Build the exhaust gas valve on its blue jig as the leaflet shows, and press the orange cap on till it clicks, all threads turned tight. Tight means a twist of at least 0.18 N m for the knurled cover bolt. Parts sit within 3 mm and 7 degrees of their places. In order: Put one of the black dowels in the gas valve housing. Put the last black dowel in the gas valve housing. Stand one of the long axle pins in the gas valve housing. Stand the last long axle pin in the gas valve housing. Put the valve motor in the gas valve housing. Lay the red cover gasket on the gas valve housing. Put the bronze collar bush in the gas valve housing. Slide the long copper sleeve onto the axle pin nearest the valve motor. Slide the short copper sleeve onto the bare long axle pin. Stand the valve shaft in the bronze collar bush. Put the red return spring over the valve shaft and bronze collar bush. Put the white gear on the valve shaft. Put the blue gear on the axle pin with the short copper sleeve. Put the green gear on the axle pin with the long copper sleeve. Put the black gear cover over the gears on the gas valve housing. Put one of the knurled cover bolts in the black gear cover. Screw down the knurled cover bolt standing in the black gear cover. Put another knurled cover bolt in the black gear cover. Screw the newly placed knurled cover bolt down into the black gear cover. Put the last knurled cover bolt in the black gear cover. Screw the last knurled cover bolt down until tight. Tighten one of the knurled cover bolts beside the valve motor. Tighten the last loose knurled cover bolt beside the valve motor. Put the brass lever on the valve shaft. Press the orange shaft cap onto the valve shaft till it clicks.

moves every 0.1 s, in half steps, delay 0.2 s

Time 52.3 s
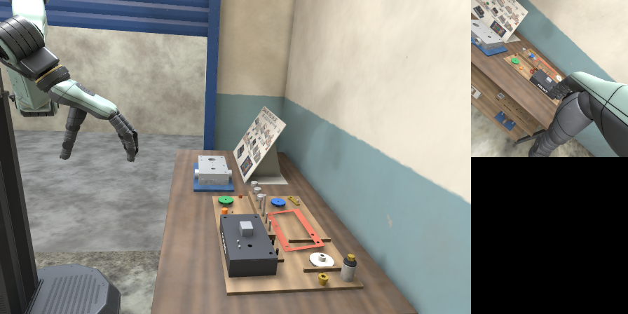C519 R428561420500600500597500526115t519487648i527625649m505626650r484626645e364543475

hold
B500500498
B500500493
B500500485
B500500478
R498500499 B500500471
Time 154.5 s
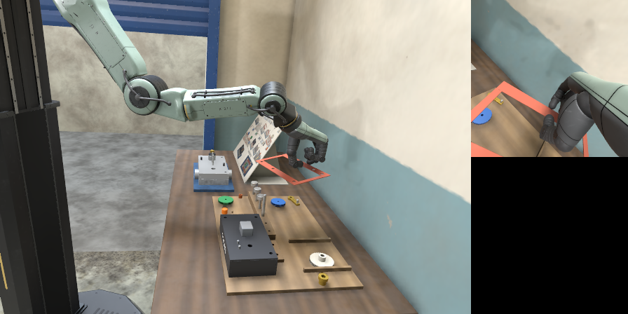C519 R559583477511599507590487542006t522538628i524572629m508553582r486550573e443535469

R446512559498450503500
R446512559498450503500
R445512558498450503500t501504499i501497500
R444512560496448503500t500502500i501497499
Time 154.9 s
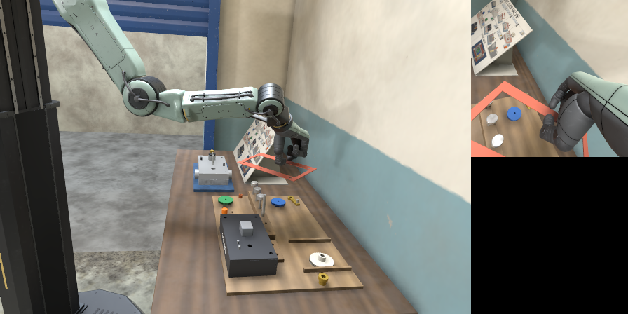C519 R547585490506599509568490573005t523538628i524573630m508553583r486550573e442536470

R445512561496448503500t500502500i501496499m500500499r500500499
R446512559496450503500t499500502i499499501m500500507r500499506
R446512559496450503500t499503502i499497502
R445512561496450503500t499503501i500497501
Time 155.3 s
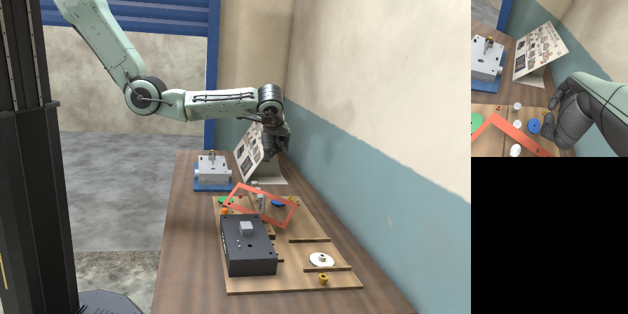C519 R535588503502600507536493593000t523542627i525569629m508553583r486550573e442536474

R464508540498466503500t500505500i501495500
R486502513t500505500i500495500
R497500501t500504500i500497500
Rt500501500i500499500
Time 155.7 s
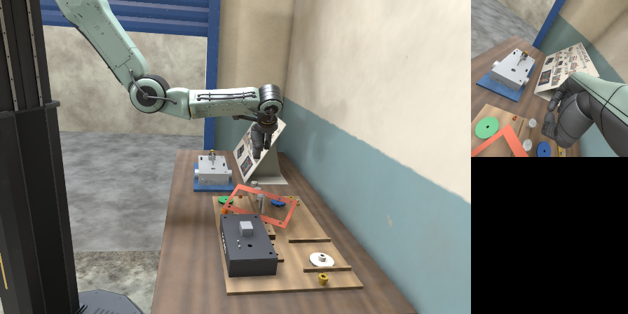C519 R525590514500600504504496600000t522545629i525566631m508552590r486549579e443535479

R500498500500500500500t501502498i501497498m500500498r500500499
R500498500m500500496r500500497
Rt500500501i500501501m500500498r500500497
Rt499487512i497523510m499503511r500500504
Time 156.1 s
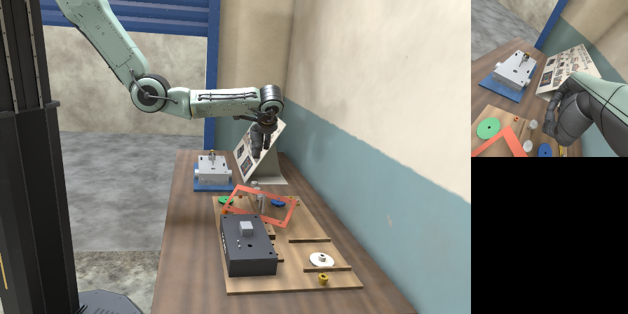C519 R525590514499600505504496600000t522547629i525564631m508552589r486549579e444535479

Rt496450519i496553510m497530540r498510533
Rt497424504i500577496m496576545r496553557
Rt498430486i503559489m497595522r492594541
Rt499458480i505533487m500569499r499593508
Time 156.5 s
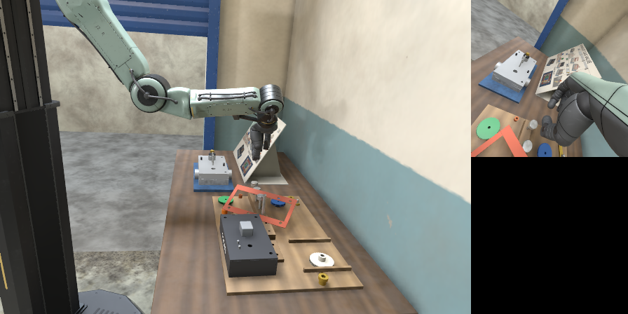C519 R525590514499600504504496600025t521529643i522589641m507558606r488549589e444535479

Rt500482486i504515491m501530491r503548491
Ri502508495m501509495r504515493
Rr502508495
R500500500500502500500t501506505i500500501m500499501r501503500
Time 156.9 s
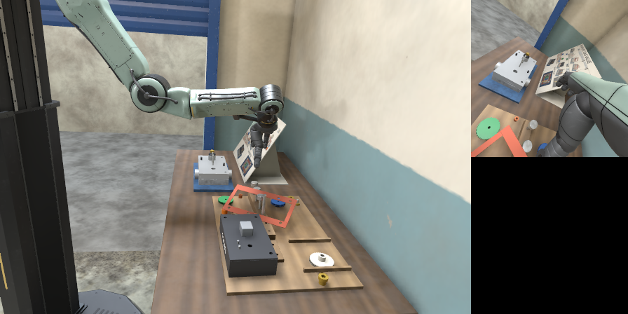C519 R525590514499600504503496600115t518459629i527651628m505652629r482649627e444535479

R497500496498512499500t500511511i500496505m500495506r500497504
R495502493497524501500t500512510i500492508m500491509r500491508
R492504489495540502500t500510507i500490509m500490509r500489509
R493502487493552501500t500509506i500489509m500489509r500489509
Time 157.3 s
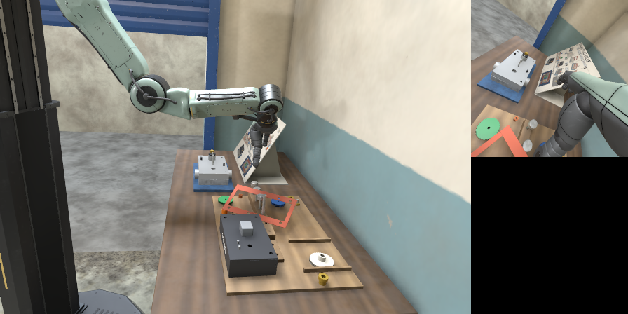C519 R525590514499600504507496600115t519462631i527654628m505653629r484652626e442536479

R491502488495556502500t500507504i500489508m500489508r500489508
R492504486494558503500i500489508m500489508
R493506484494558503500t500502501i500495504m500495504r500495503
R493504484494556503500t500502501i500495503m500496503r500497503
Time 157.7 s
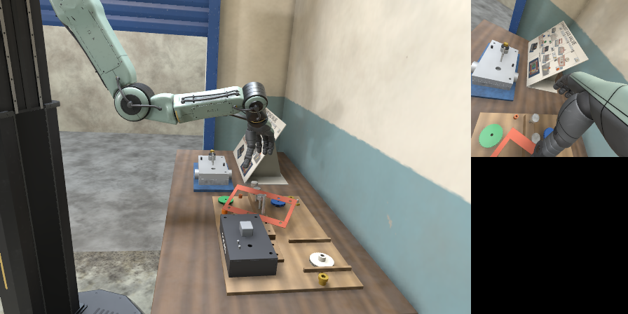C519 R523591511498600500542500591115t519474641i527640639m505640641r484639638e431542479

R493504484494558506500t500504502i500496502
R493504484494558506500t500501501m500497501
R493504484494558506500t500502499i500495502m500497500r500499500
R493504484496558507500t500501500i500500501m500500499
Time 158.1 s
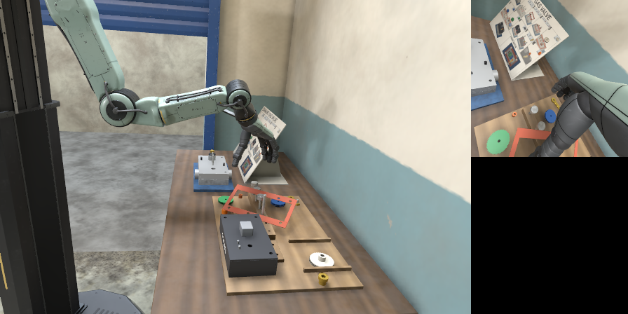C519 R521592507494600498577507563115t519478643i527633645m505633647r484633642e420547480

R495502484499558506500t500502501i500501500m501500500
R493504484499556506500t500507503i500498500m500499501
R494504483498558508500t500500501i500500499m500501500
R494504483500558509500
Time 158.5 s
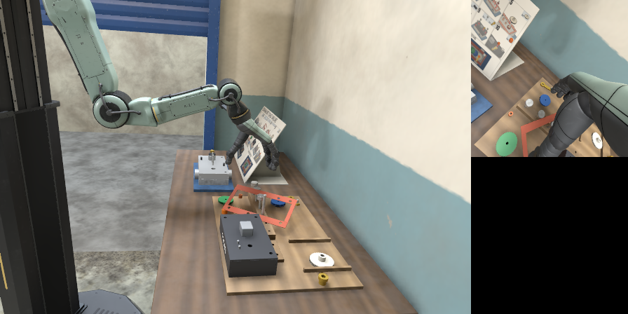C519 R520592504488599500597512523115t519481643i527631646m505631646r484632642e415549482

R494504483501558507500
R491504483501558507500i500501500
R492504482502556508500
R492504482502556508500
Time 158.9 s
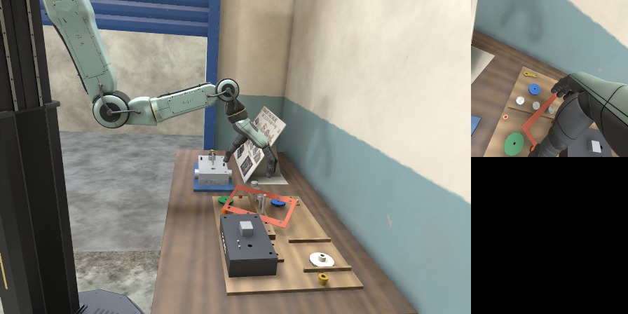C519 R518593500483598507596518479115t519481644i527631645m505632646r484632642e414549483

R492504482503558506500
R492504482503558506500
R491504483505558507500
R491504483506558506500
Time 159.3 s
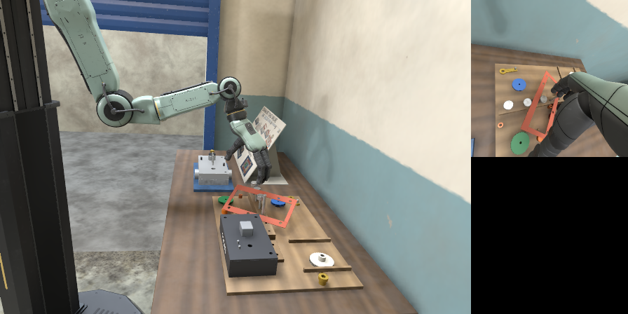C519 R516594496484597517577523440115t519481644i527632645m505632646r484632642e417548484

R490506481507558504500
R490508481507558504500
R489512482507558504500
R491518483506556501500
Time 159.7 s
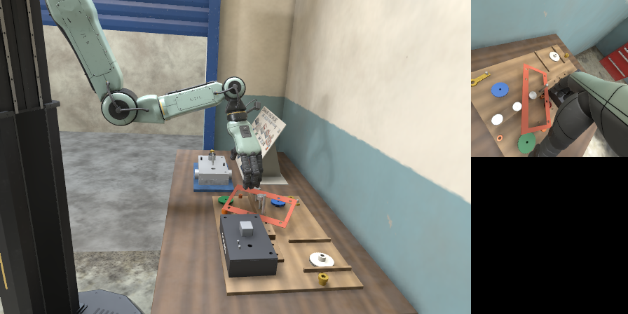C519 R514595493490596528543529414115t519481644i527631645m505632646r484632642e420547485

R490526485506558501500
R490530485508558502500
R490530485507556499500
R491530488505552498500
